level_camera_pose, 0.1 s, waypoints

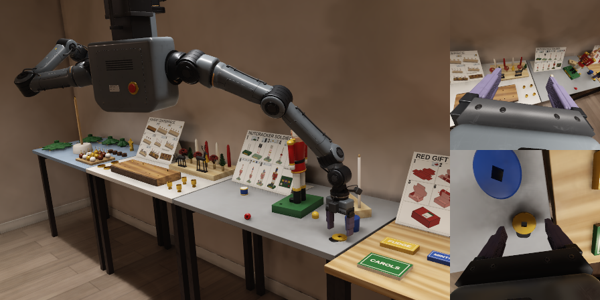R 384 711 1560, 0 100 0, 61 0 -80, 79. L -561 104 2333, 81 48 33, 37 0 -93, 94. Base. Camera 1532, -2 23 97, 100 7 0
R596678640500600500561500420079 L360526833581548533537500407094 B500500500

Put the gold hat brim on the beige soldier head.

R596683640500600500561500421079 L360526833581548533538500407094
